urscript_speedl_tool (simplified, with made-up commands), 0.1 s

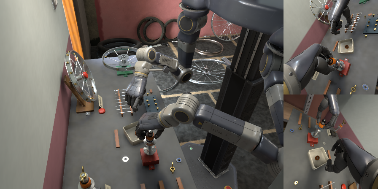R -17 661 692, -6 98 -16, -33 -17 -93, 19, tips 16 23 106, 17 71 107, 6 43 74, -10 40 66, -21 39 59. L 35 644 536, -1 100 3, 87 2 -50, 26, tips 15 -28 124, 21 -68 125, 4 -69 125, -12 -63 122, -27 -65 109. Base. Camera 1617, 0 64 77, 100 0 0

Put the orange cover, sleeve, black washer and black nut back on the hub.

right: speedl(in_tool([0.000, 0.000, 0.000, 0.00, 0.00, 0.00]), a=5)
right: rq_move(204)
right: set_thumb([0.000, 0.000, 0.000])
right: set_index([0.000, 0.000, 0.000])
right: set_middle([0.000, 0.000, 0.000])
right: set_ring([0.000, 0.000, 0.000])
right: set_little([0.000, 0.000, 0.000])
left: speedl(in_tool([-0.008, 0.006, 0.031, 0.00, 0.00, 0.00]), a=5)
left: rq_move(226)
left: set_thumb([0.000, 0.000, 0.000])
left: set_index([0.000, 0.000, 0.000])
left: set_middle([0.000, 0.000, 0.000])
left: set_ring([0.000, 0.000, 0.000])
left: set_little([0.000, 0.000, 0.000])
set_base([0.000, 0.000, 0.00])
